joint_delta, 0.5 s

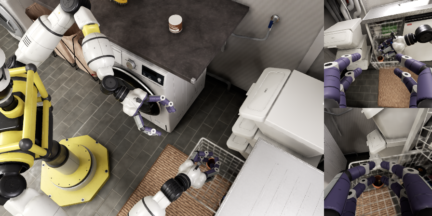R joints 51 43 -40 90 61 -47 87, 1007 -339 199, 74 44 -51, 52 -85 1, 16, tips 29 -21 235, 29 21 235, -29 21 235, -29 -22 235. L joints 126 17 -116 112 -136 40 -10, 789 -137 415, 69 -53 -50, -68 -71 -18, 119, tips 29 73 234, 29 -72 235, -29 -72 235, -29 73 235. Torso joints 330. Camera 768 -734 1644, 2 48 -88, 98 -19 -8

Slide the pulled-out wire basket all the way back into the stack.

R428494525735180324868497t500502499i500497499m500497499r500503499 L501499500499502501500501t500500500i500500500m500500500r500500500
